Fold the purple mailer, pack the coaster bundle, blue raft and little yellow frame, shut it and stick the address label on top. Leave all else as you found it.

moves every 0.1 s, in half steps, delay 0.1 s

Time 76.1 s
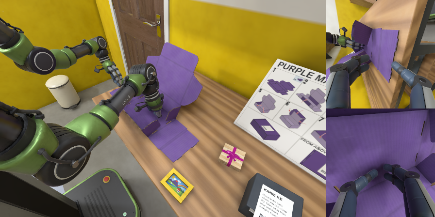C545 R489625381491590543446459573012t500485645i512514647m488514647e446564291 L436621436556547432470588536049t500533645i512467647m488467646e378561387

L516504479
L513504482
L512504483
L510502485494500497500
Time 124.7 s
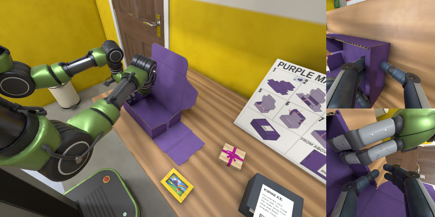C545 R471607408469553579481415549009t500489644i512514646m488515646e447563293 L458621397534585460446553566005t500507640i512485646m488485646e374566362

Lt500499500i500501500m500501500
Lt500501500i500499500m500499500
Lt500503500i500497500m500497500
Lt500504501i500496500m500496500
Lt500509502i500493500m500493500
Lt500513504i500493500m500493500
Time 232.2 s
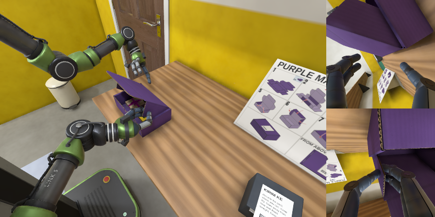C545 R485602354552527581416500554000t500493644i512507647m488507646e435571232 L479601413526532409539583540088t500553645i512448647m488448646e397568391

L530528427
Rt500512495i500478487 L514518442
L504510463
hold
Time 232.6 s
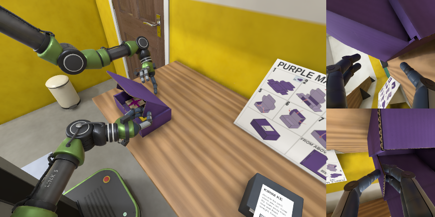C545 R485602354552527581416500554000t500493644i512507647m488507646e435571232 L485606402514522404537589526088t500553645i512448647m488448646e406564393

L497502494500500500500
hold
hold
L486500497501498499500
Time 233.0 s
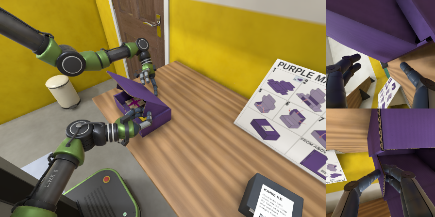C545 R485602354552527581416500554000t500493644i512507647m488507646e435571232 L486606401514523404537589526088t500553645i512448647m488448646e405564392

L476500495503494497500
L466502493504492496500
L463502493503492494500
hold
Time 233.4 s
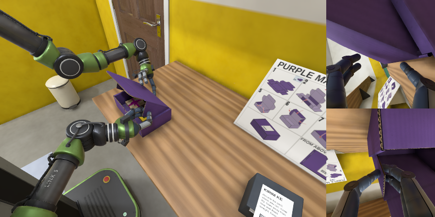C545 R485602354552527581416500554000t500493644i512507647m488507646e435571232 L483606400516524404537588528088t500553645i512448647m488448646e402567389

L483500497
hold
Ri500477486
hold
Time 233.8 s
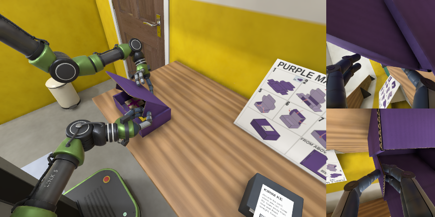C545 R485602354552527581416500554000t500493644i512507647m488507646e435571232 L480606400519524405538587530089t500554645i512448647m488448646e398569387

hold
R497504500500500500500t500506498i500488494m500494498
R494502497t500501500i500500501m500499500 Lt500499500
R482500481t500498500i500502500m500501500 Lt500499501
R467496465t500497500i500503500m500503500 Lt500498501
R453492451t500496500i500503499m500503499
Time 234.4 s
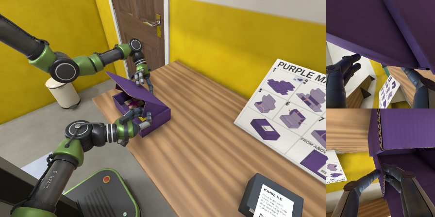C545 R484602353552527581416500554001t500491645i512510648m488509647e435571232 L480607400519524405538588529088t500553646i512448647m488448646e398569387

R448488445497500500500t500491500i500509499m500508499 Lt500500499
R443480449485492493500m500508500 Lt500501499
R440468460467484482500t500494501i500506500m500507500
R434448483447474470500t500497501m500504501 Li500501500
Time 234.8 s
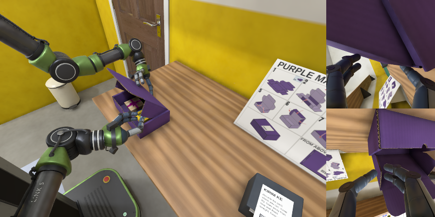C545 R476599345551530581415504552016t500483645i512517647m488516646e444567225 L480606400519524405538588529088t500553645i512448647m488448646e398569387

R431434505434468463500
R429422526427464459500
R427420539425464456500
R429418548425464456500
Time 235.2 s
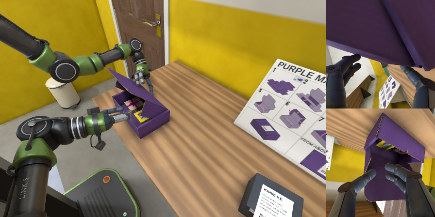C545 R466589346545549575411536529020t500481645i512518647m488519647e454566226 L480606400519524405538588529088t500553645i512448647m488448646e398569387

R434422552426464457500
R443426559426464457500
R453430567425464458500
R467436578425462458500
